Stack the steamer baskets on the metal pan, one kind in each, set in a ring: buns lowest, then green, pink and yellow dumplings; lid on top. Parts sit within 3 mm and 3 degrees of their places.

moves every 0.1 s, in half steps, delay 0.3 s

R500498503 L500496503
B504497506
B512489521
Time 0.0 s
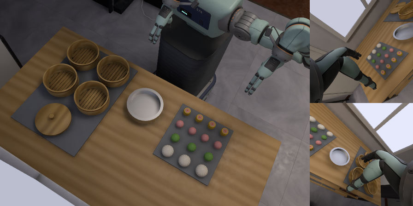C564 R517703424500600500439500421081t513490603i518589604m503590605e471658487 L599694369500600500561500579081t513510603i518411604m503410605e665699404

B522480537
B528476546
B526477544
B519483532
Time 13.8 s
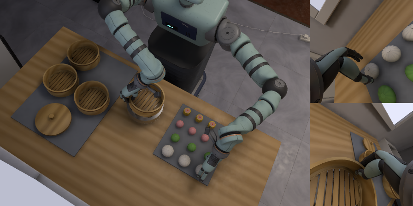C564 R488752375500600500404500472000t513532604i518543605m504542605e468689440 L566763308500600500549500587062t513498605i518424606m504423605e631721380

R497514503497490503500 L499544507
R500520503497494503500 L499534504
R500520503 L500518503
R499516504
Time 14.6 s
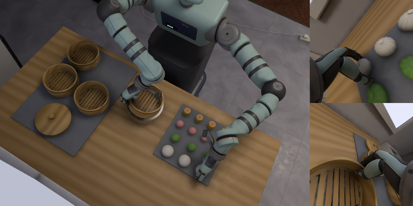C564 R488758375497600498406496466000t513532604i518543605m504542605e466691439 L566774309500600500549500587062t513498605i518424606m504423605e632725380

R500506503502500491500
R497506503502500491500
R497504503502500494500
R497504503502500494500
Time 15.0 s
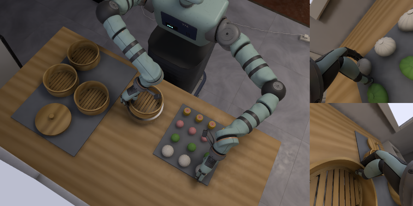C564 R488761375500600499406499466000t513532604i518543605m504542605e465693439 L566774309500600500549500587062t513498605i518424606m504423605e632725380

R496502502502500494500
R496500502
hold
R499498502498500499500
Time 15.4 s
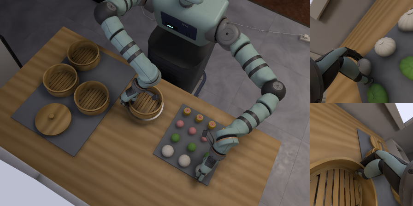C564 R488762375505600501406505466000t513533604i518543605m504542605e463695439 L566774309500600500549500587062t513498605i518424606m504423605e632725380

hold
hold
R500500503t505529484i498481489m500490494 Lt500498500i500502500m500503500
Rt502510496i499493497m500496498 Lt500493500i500507500m500508500
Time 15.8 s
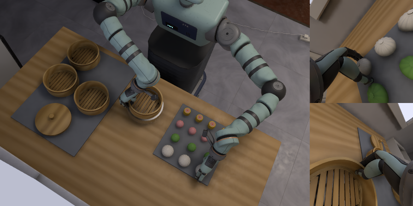C564 R488763375506600501406506466000t513532604i518543605m504542605e462695439 L566774309500600500549500587062t513498605i518424606m504423605e632725380

Rt500499500i500501500m499500500 Lt500489500i500511500m500512500
Ri500501500m499501500 Lt500489500i500511500m500512500
Rt500499500i500502500m500502500 Lt500491500i500504500m500505500
Rt500499500i500502500m500503500 Lt500499500i500500499m500500499
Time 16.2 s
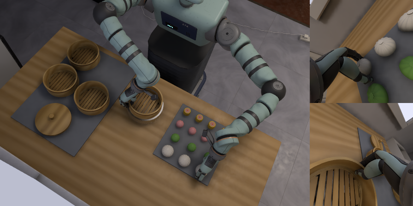C564 R488763375506600501406506466000t514531604i518543605m505542605e462695439 L566774309500600500549500587053t513494605i518428606m504428605e632725380

Rt500495500i500506500m500508500 Lt500495499i500502499m500501499
Rt499488500i500512500m500514500 Lt500491499i500506499m500503499
Rt499490500i500512500m500513500 Lt500490499
Lt501489499i500508500m500506500
